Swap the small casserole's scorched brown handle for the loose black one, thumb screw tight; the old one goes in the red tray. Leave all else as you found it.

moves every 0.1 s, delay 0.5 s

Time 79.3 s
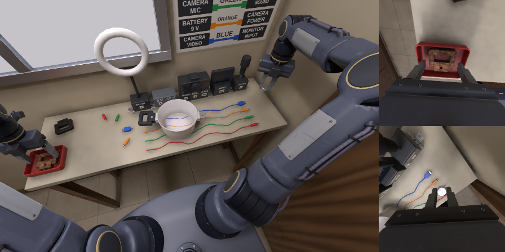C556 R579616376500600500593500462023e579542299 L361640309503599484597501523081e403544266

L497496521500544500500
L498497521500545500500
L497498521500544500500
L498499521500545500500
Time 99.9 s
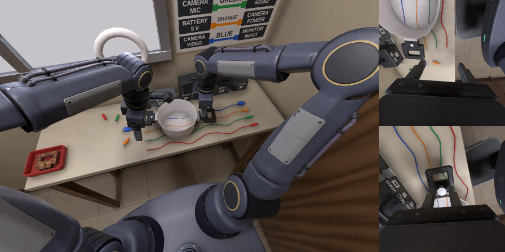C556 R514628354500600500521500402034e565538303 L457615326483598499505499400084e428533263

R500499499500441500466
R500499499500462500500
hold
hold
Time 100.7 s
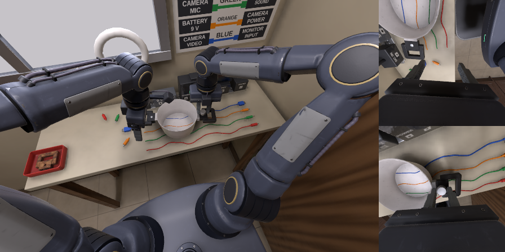C556 R514628354500600500600500508024e569541306 L457615326483598499505499400084e428533263

R500500499500524500500
R500500499500549500500
R500500499500562500500
R500500499500561500500
R500500499500563500500
R500500499500562500500
R500500499500564500500
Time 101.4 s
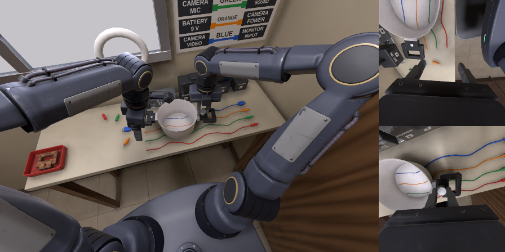C556 R514628354500600500599500485023e568540305 L457615326483598499505499400084e428533263

R500500499500562500500
R500500499500563500500e497499499
R500500499500561500500
R500500499500561500500
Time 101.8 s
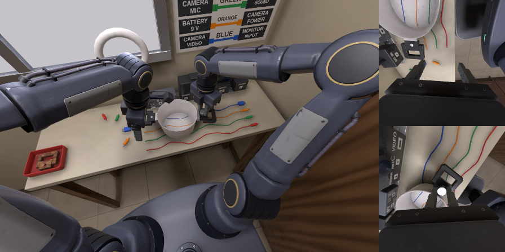C556 R514629354500600500552500415023e565538303 L457616326483598499505499400084e428533263

R500500499500562500500
R500500499500562500500
R500500499500563500500
R500500499500562500500
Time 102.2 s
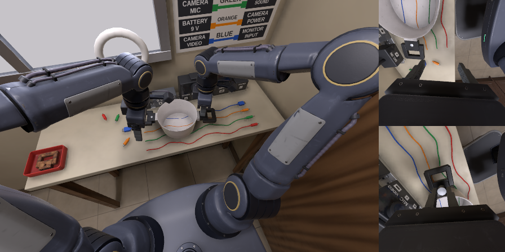C556 R514629354500600500467500405023e563537302 L457616326483598499505499400084e428533263

R500500499500563500500
R500500499500563500500
R499500499500563500500
R499500499500562500500
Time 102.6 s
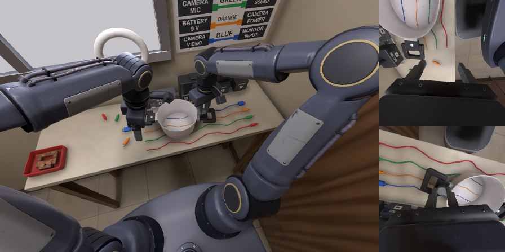C556 R514628354500600500407500464023e561536301 L457615326483598499505499400084e428533263

R499500499500562501500
R499500499500563501500
R500500499500563500500
R500500499500562500500
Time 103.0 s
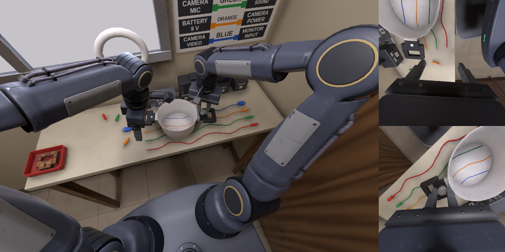C556 R514628354500600500413500550023e559535300 L457615326483598499505499400084e428533263

R500500499500558500511
R500500499500537500500e500500501
R500500499500516500500
hold
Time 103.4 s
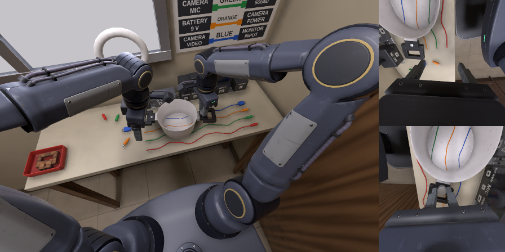C556 R514629354500600500484500599023e557534299 L457615326483598499505499400084e428533263

hold
hold
R500499499500495500500
R499499499500475500500
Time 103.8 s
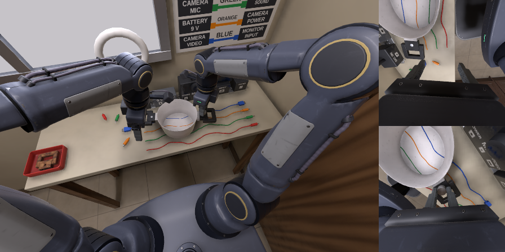C556 R514629354500600500548500588023e557534299 L457615326483598499505499400084e428533264

R499499499500453500500
R500499499500441500500
R501499499500438500500
R500499499501438500500
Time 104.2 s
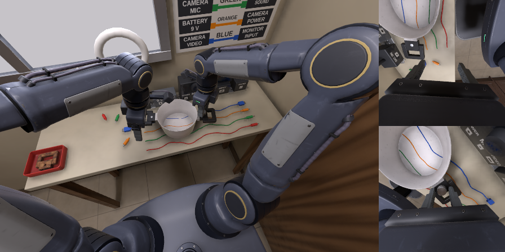C556 R514629354500600500548500588034e557534299 L457615326483598499505499400084e428533263

R500499499501438500500
R500499499500438500500
R500500499500437500500
R499500499500438500500
